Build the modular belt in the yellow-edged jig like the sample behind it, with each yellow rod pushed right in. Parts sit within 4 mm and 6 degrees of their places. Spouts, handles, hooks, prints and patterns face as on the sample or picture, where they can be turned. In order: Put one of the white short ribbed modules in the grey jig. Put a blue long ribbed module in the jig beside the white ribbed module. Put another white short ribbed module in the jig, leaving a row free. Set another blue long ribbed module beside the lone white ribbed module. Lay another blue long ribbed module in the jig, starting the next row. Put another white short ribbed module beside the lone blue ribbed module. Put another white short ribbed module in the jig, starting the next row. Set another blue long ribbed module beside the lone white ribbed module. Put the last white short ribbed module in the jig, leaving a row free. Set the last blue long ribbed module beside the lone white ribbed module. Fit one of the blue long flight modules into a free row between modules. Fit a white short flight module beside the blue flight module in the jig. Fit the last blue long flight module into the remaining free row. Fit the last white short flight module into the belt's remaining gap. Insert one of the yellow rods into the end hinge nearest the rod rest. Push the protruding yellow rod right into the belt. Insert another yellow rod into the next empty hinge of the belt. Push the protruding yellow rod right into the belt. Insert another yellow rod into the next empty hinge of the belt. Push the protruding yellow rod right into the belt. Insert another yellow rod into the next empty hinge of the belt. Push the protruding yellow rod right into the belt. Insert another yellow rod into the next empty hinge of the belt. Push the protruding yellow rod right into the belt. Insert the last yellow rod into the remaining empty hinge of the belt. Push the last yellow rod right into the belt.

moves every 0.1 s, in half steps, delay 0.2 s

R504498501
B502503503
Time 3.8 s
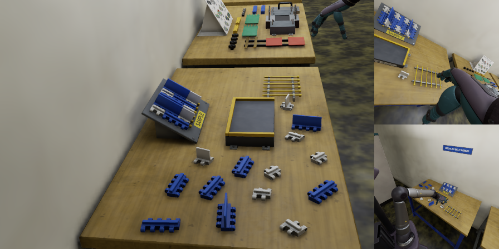C527 R626622657500600500418500558096t515488623i521606624m504606625r487607622l472604602e725526625

B507510509
B514519519
B520530528
B526539537
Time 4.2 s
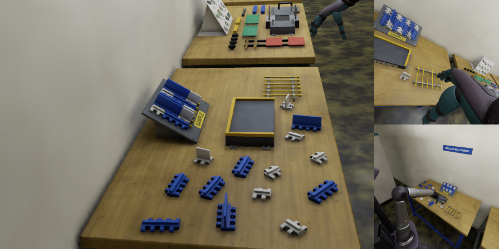C527 R624622654500600500417500556096t515488623i521606624m504606625r487607622l472604602e723526624

B530546543
R498500498 B533551548
B535554551
B536556553
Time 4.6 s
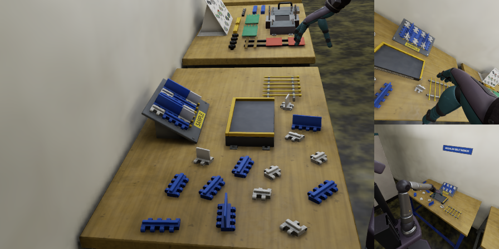C527 R602622630500600500411500547096t515488623i521606624m504606625r487607622l472604602e707526613

B536555553
B535553551
B532549547
B528543541
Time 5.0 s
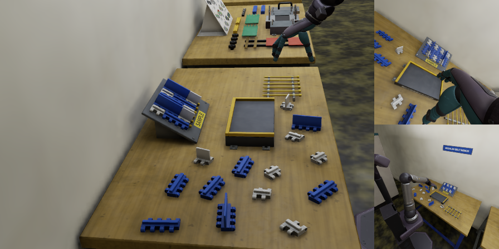C527 R574622589501600500405500530096t515488623i521606624m504606625r487607622l472604602e678526589

B523535534
B517526525
B511516516
hold
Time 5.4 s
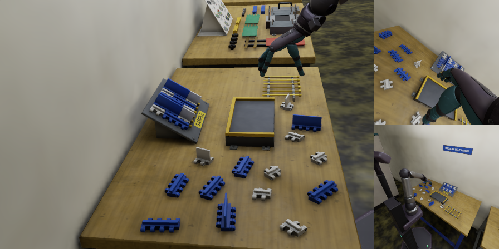C527 R561622563500600501402500520096t515488623i521606624m504606625r487607622l472604602e665525574

hold
hold
hold
hold
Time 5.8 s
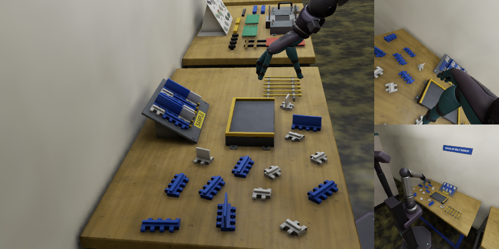C527 R561622561500600500402500519096t515488623i521606624m504606625r487607622l472604602e664525572

hold
hold
hold
hold
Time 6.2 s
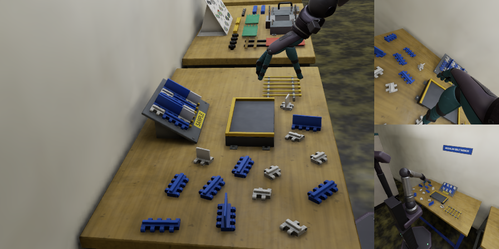C527 R561622561500600500402500519096t515488623i521606624m504606625r487607622l472604602e664526572

R502504502
R502514500e500516500
R502528500e500530500
R504540502e502544500
R504550502e498550498
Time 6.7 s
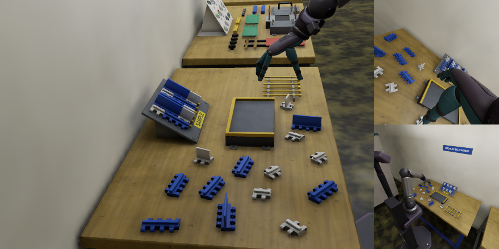C527 R560625560500600500402500519096t515488623i521606624m504606625r487607622l472604602e663528572

R504560502e495552495
R502558500e495552495
R502554502e496550498
R502548502e500550500
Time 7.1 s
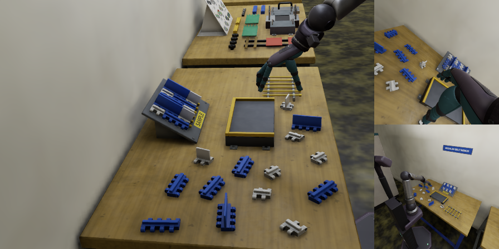C527 R561635561500600500402500519096t515488623i521606624m504606625r487607622l472604602e663537571

R502548502e500550500
R502546500e502550500
R502548500e500550500
R504546501e502550500
